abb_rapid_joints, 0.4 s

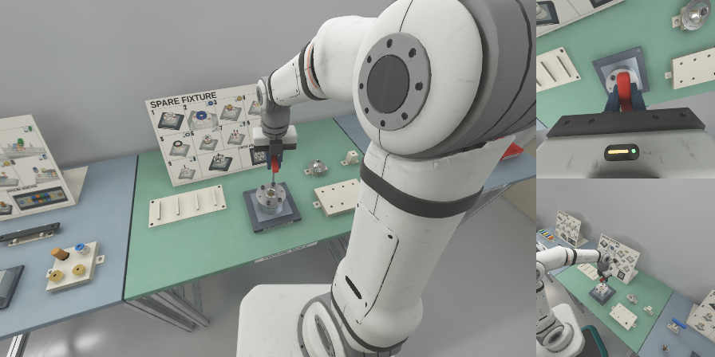R joints -18 8 116 0 56 13, 458 132 1020, 0 0 -100, 9 -100 0, 17. Torso joints 462. Camera 1 150 1489, 65 0 -76, 0 -100 0
MoveAbsJ [-18.4,8.2,116.4,-0.1,55.6,13.0], vmax, fine, tool0;
g_MoveTo 17.3;
Set_torso [461.6];

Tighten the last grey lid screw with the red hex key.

MoveAbsJ [-17.9,8.0,116.6,0.4,55.6,64.6], vmax, fine, tool0;
g_MoveTo 0.5;
